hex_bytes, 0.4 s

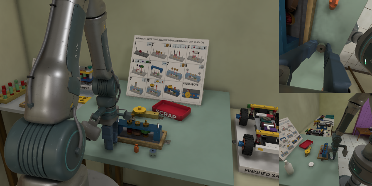R -114 566 784, 0 100 0, -29 0 -96, 25. Base. Camera 579, 0 40 91, 100 0 0

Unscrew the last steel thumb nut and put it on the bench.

80380B7DB8008008008DC800800800
